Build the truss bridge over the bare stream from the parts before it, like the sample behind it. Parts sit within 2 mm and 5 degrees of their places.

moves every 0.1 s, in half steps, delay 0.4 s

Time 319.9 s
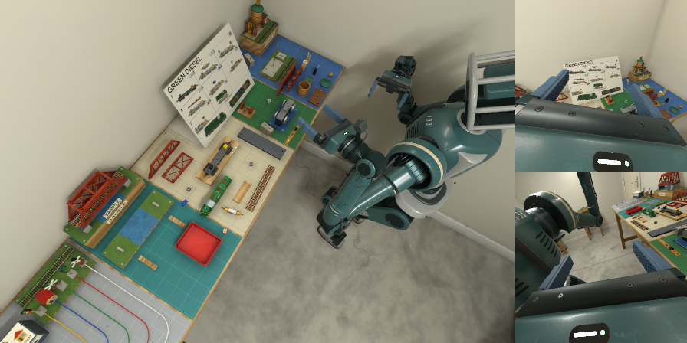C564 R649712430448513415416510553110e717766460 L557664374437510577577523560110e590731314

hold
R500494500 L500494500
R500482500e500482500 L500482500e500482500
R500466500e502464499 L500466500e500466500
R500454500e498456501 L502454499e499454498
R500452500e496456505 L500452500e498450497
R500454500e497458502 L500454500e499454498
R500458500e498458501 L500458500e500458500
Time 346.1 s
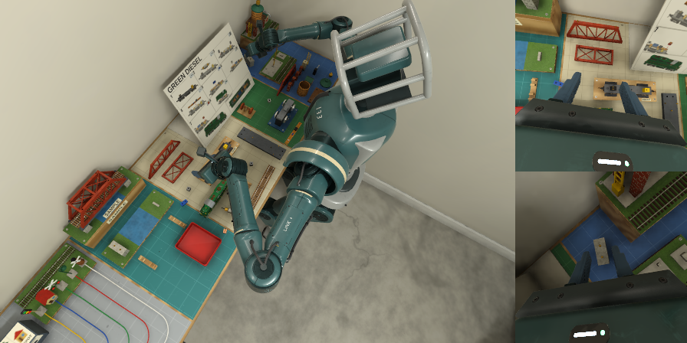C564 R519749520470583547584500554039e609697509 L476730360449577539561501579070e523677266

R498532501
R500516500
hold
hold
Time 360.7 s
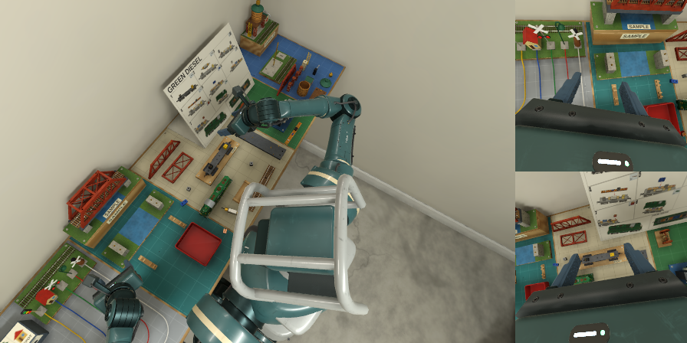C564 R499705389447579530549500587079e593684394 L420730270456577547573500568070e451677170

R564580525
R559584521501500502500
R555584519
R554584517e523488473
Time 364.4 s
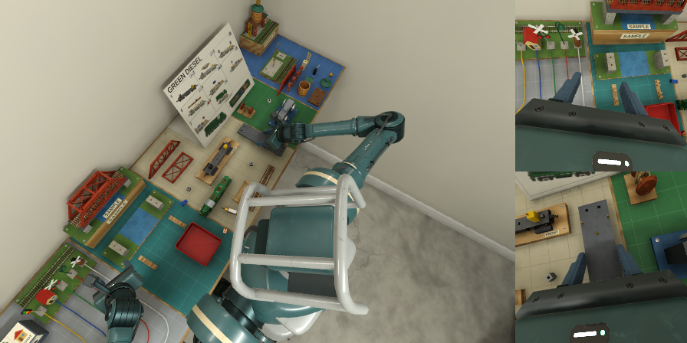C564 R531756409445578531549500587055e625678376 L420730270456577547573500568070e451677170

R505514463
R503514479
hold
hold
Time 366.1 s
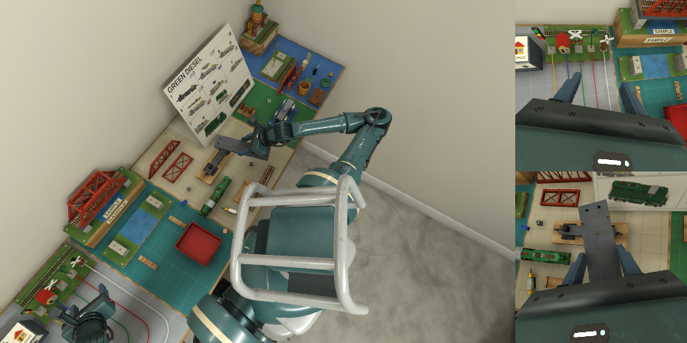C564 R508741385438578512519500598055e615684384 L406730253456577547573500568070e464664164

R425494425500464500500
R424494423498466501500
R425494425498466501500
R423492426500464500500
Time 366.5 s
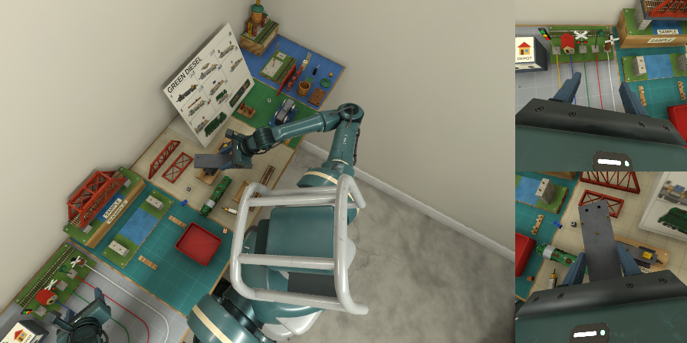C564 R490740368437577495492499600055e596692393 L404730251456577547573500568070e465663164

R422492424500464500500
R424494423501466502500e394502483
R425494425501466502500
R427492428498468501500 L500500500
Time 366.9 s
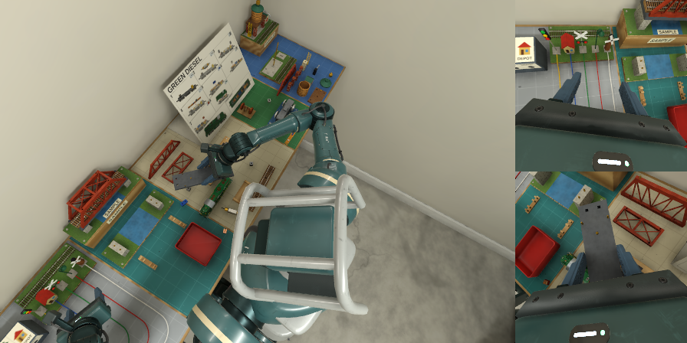C564 R473739351441577478466500594055e573697396 L404730251456577547573501568070e465663164

R426494426498468501500
R426494426501468502500
R426494426501468502500
R428498430500470500500
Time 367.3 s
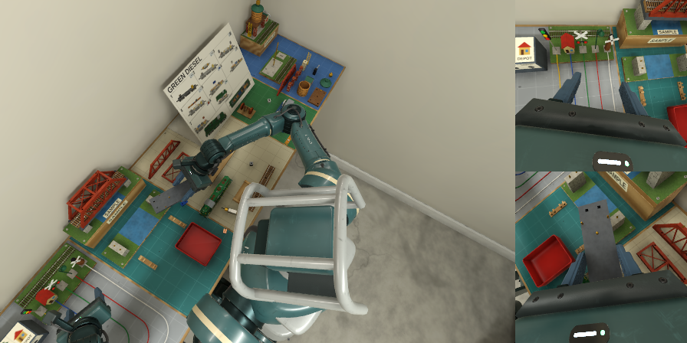C564 R456737334449578464442499581055e549699392 L404730251456577547573501568070e465663164

R435518437500472500500
R449538450501478502500
R470548469499488503500
R488544489500496500500
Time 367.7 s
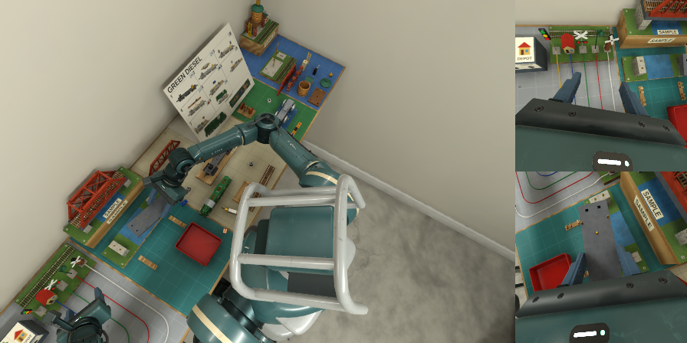C564 R439736318460578452423500564055e527699381 L404730251456577547573501568070e465663164

R498526501
hold
R501502502
hold
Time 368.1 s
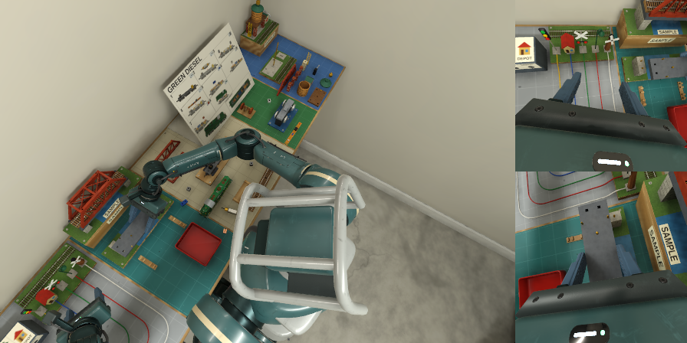C564 R428743306468577445413500550055e514703367 L404730251456577547573500568070e465663164

hold
hold
R483502511
R467504519
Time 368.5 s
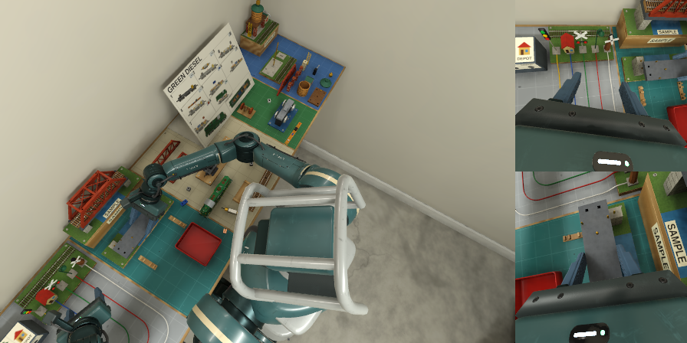C564 R428746306469578445413500549055e514704366 L404730251456577547573500568070e465663164

R468508516499498503500
R479512511
R490512507500500500500
R497510502
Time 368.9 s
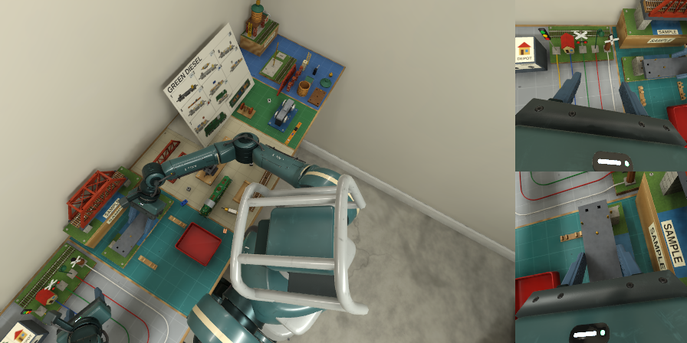C564 R425746308469578445413500549055e513704366 L404730251456577547573500568070e465663164

R500510500
R500510500
R500508500
R500508500
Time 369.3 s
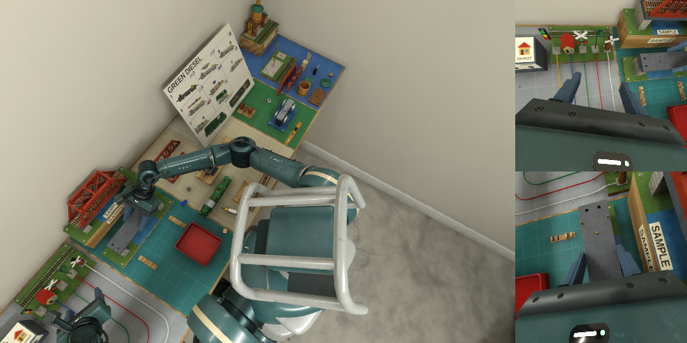C564 R421749310469577445413499549055e511705362 L404730251456577547573500568070e465663164

hold
hold
R500502500500500500515
R500500500
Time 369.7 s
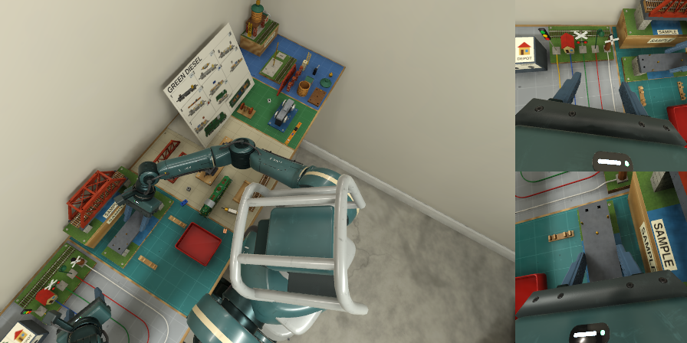C564 R421751310469577445413499549055e511706361 L404730251456577547573500568070e465663164

hold
hold
hold
hold
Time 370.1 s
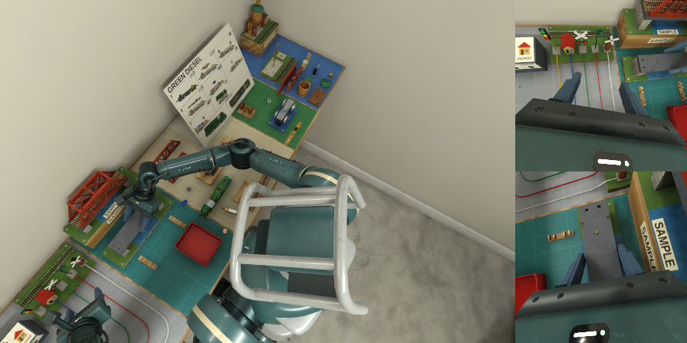C564 R421751310469577445413500549064e511706361 L404730251456577547573500568070e465663164

hold
R502484503 L492492524500502500486
R505466508500502500500 L483486551
R515450519500506500500 L486482578500506500500
R531444530500512500500 L494480594500510500500
R552458547500520500500 L513484601500512500500
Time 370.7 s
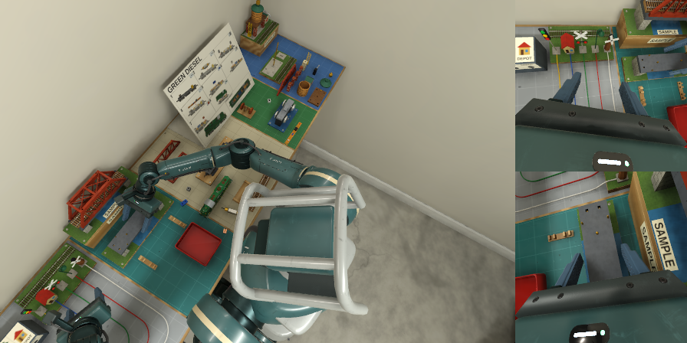C564 R421751310469577445413499549070e511706361 L404730251456577547573500568070e465663164

R568478561500526500500 L535492601500516500500
R574488566498530501500 L555500593500520500500
R577490567500532500500 L570508583498522501500
R577490567499532498500 L579510578498522501500e460546559
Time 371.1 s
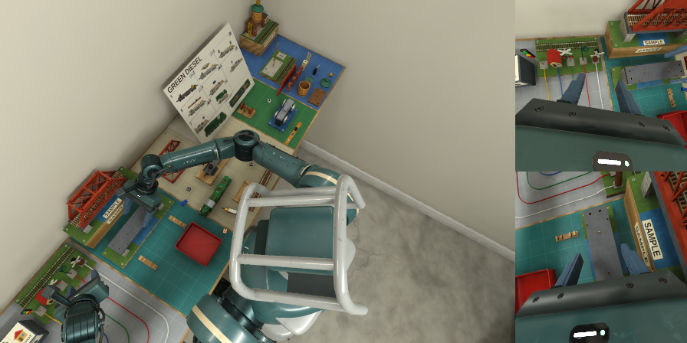C564 R425741314466577447415499553070e515701369 L402726267459577549577500564056e452676170

R575490568499530498500 L583512573500522500500
R578492569500532500500 L584514572500522500500
R578490569500534500500 L586516571499522498500
R575490568500532500500 L583514570499524498500
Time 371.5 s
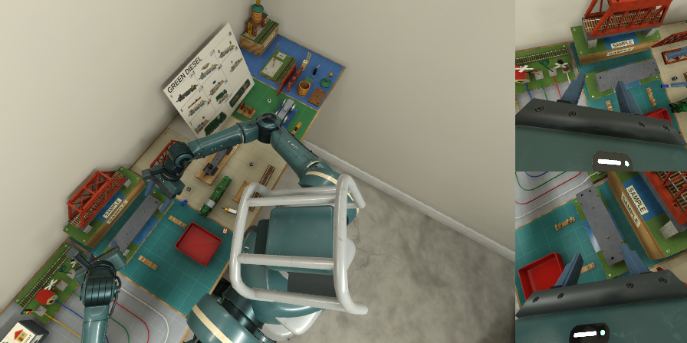C564 R441737328454577456430499571070e534700385 L413726288466577554585501553056e439692184

R575492568500532500500 L583516570500524500500
R578492569499534498500 L583514570500524500500
R578490569499534498500e605472504 L583514570500522500500
R578490569500534500500 L583514570499522498500
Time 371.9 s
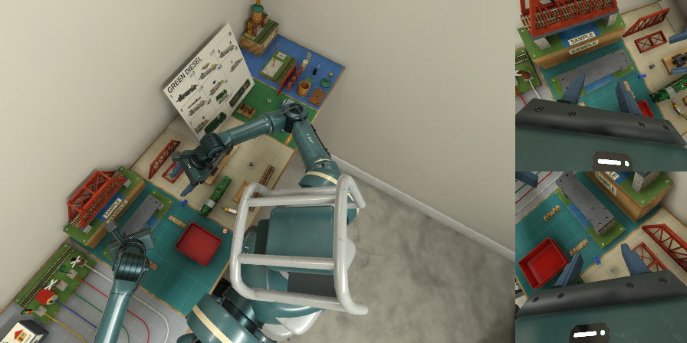C564 R458735343444577469450499587070e556697394 L432729304476577558593501538056e432702199

R579490570500534500500 L586514571499524498500
R579492570500534500500 L585514569500524500500e509516594
R579490570500534500500 L585514569500524500500
R578490569500532500500 L582512568500522500500
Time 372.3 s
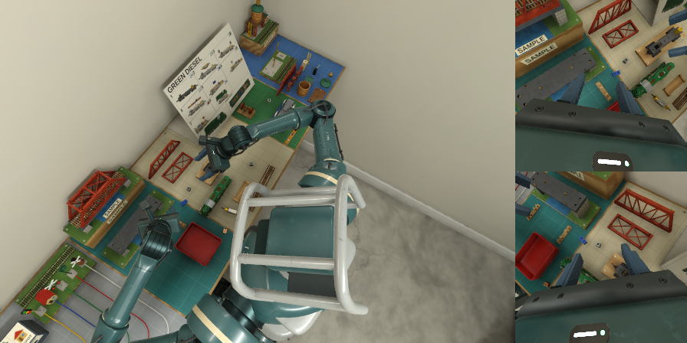C564 R475733359438577484474499596070e579693396 L451732319486578561598501521056e429712220

R579490570500532500500 L582514568500522500500
R580490572500532500500 L583514570500524500500
R581492569499532498500 L582514568499524498500
R581492569499532498500 L584514567499522498500
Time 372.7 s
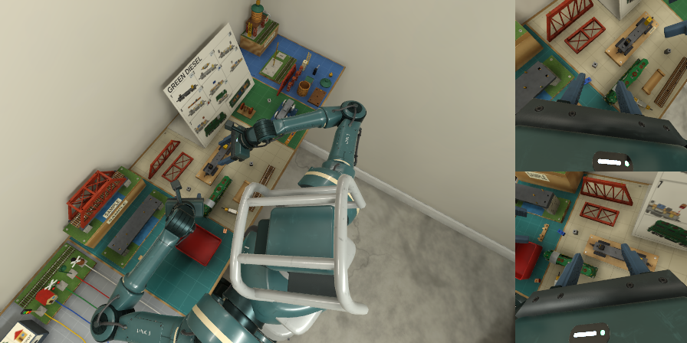C564 R493731374435576501500499600070e602687391 L470735335498578562600501502056e431716241

R581492569500532500500 L584514567500522500500
R578494566500530500500e553480446 L586514563500522500500
R573500562500526500500 L589516557500522500500
R555508548500520500500 L595524536500520500500
